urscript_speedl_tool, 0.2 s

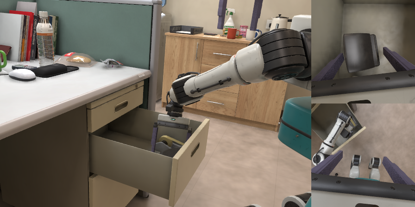R 295 40 1009, 0 100 0, 94 0 34, 128. L 90 572 1001, -9 93 -37, -97 0 25, 126. Camera 619, 2 33 94, 100 -6 0

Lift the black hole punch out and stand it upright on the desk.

speedl(in_tool([0.000, 0.000, 0.000, 0.00, 0.00, 0.00]), a=5) # right
rq_move(0) # right
speedl(in_tool([-0.001, -0.002, 0.095, 0.00, 0.00, 0.00]), a=5) # left
rq_move(4) # left
